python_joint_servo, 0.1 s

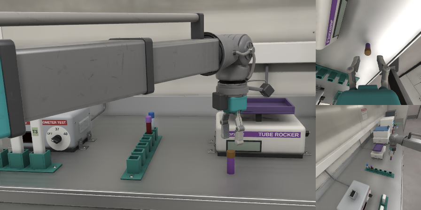R joints -13 184 176 0 -90 -154, 868 195 988, 1 0 -100, -21 -98 0, 40. Torso joints 683. Camera 311 -313 1237, 56 80 -22, 81 -58 -4
arm.servo_j([-0.235, 0.184, 0.176, -0.004, -1.566, -2.691])
arm.gripper.move(0.040)
torso.move(0.683)

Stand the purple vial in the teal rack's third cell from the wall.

arm.servo_j([-0.236, 0.184, 0.176, -0.005, -1.565, -2.691])
